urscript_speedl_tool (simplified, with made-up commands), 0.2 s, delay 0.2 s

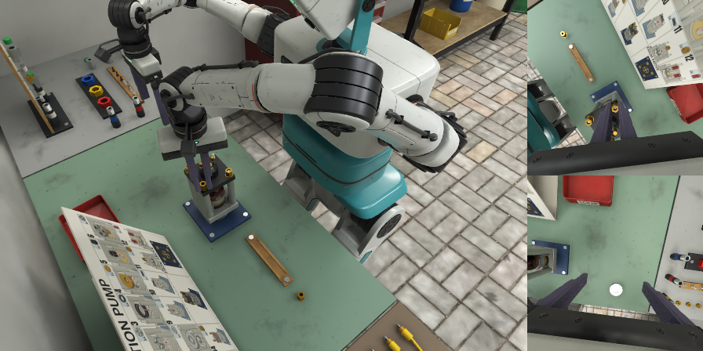R -307 623 784, 0 100 0, -60 0 80, 128. L -147 631 515, 0 100 0, -96 0 -28, 14. Base. Camera 815, -1 76 65, 100 1 0

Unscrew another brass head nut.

right: speedl(in_tool([0.000, 0.000, 0.000, 0.00, 0.00, 0.00]), a=5)
right: rq_move(0)
left: speedl(in_tool([0.000, 0.000, 0.000, 0.00, 0.00, 0.00]), a=5)
left: rq_move(197)
set_base([0.000, 0.000, 0.00])
